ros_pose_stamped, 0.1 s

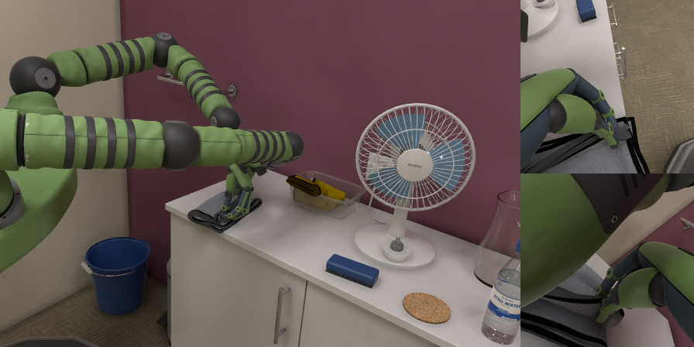R 622 250 838, -4 29 -96, -75 62 22, 4, tips 14 27 146, 25 44 145, 5 47 146. L 555 116 837, -36 -8 -93, -81 51 27, 3, tips 13 -33 146, 23 -51 143, 6 -52 143. Camera 490 -1028 1429, 13 92 -38, 99 -11 7
right_pose: {position: {x: 0.6221, y: 0.2500, z: 0.8377}, orientation: {x: -0.413, y: 0.898, z: 0.143, w: 0.044}}
right_gripper: {position: 0.0036}
right_thumb: {thumb_x: 0.0143, thumb_y: 0.0269, thumb_z: 0.1463}
right_index: {index_x: 0.0252, index_y: 0.0438, index_z: 0.1452}
right_middle: {middle_x: 0.0050, middle_y: 0.0472, middle_z: 0.1460}
left_pose: {position: {x: 0.5549, y: 0.1158, z: 0.8373}, orientation: {x: 0.491, y: -0.851, z: -0.058, w: 0.178}}
left_gripper: {position: 0.0031}
left_thumb: {thumb_x: 0.0132, thumb_y: -0.0335, thumb_z: 0.1463}
left_index: {index_x: 0.0226, index_y: -0.0508, index_z: 0.1431}
left_middle: {middle_x: 0.0064, middle_y: -0.0525, middle_z: 0.1432}

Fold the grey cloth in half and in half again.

right_pose: {position: {x: 0.6162, y: 0.2538, z: 0.8573}, orientation: {x: -0.413, y: 0.898, z: 0.142, w: 0.044}}
right_gripper: {position: 0.0000}
right_thumb: {thumb_x: 0.0165, thumb_y: 0.0501, thumb_z: 0.1444}
right_index: {index_x: 0.0182, index_y: 0.0279, index_z: 0.1369}
right_middle: {middle_x: 0.0052, middle_y: 0.0358, middle_z: 0.1395}
left_pose: {position: {x: 0.5487, y: 0.1202, z: 0.8602}, orientation: {x: 0.491, y: -0.851, z: -0.058, w: 0.178}}
left_gripper: {position: 0.0000}
left_thumb: {thumb_x: 0.0165, thumb_y: -0.0567, thumb_z: 0.1432}
left_index: {index_x: 0.0204, index_y: -0.0397, index_z: 0.1386}
left_middle: {middle_x: 0.0060, middle_y: -0.0456, middle_z: 0.1404}
